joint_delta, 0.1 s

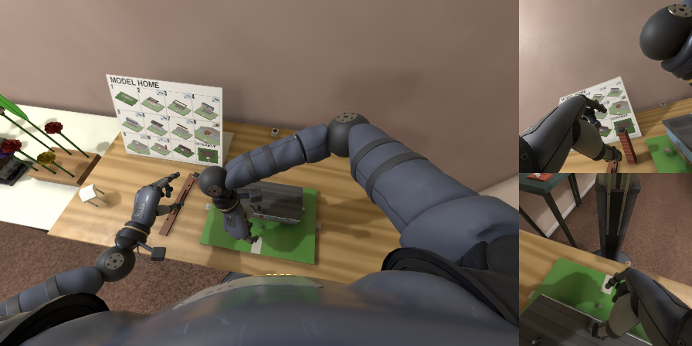R joints 69 4 -106 98 -91 90 127, 288 -23 883, 22 -54 -81, -88 25 -41, 48, tips 16 3 124, 15 88 126, 6 43 74, -10 40 66, -21 39 60. L joints -19 66 -38 128 -76 -37 135, 397 202 952, 61 -42 -67, -74 0 -67, 49, tips 15 -3 126, 20 -94 127, 6 -42 92, -10 -40 66, -21 -39 59. Torso joints 783. Base. Camera 115 -8 1479, 51 -6 -86, -12 -99 0

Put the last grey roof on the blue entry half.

R495507501489506496479485t492511500i500499500m500500500r500500500l500500500 L503499500500505502496521t500515497i495488497m500500486r500500500l499500500 B500500500
